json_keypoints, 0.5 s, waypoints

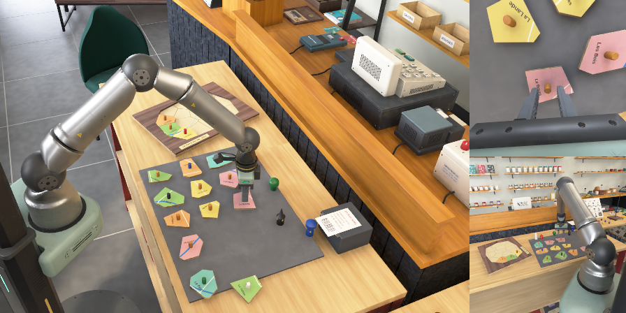R 432 -417 46, 0 0 -100, 87 49 0, 30. Base. Camera -535 -923 1134, 66 37 -65, 50 -87 1
{"arm": {"points": [432.1, -417.2, 165.6, 409.9, -429.5, 45.6, 453.6, -404.6, 45.5]}, "base": [0.0, 0.0, 0.000]}

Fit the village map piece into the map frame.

{"arm": {"points": [430.6, -413.7, 149.5, 408.5, -426.1, 29.5, 452.2, -401.2, 29.5]}, "base": [-0.1, -0.1, 0.000]}
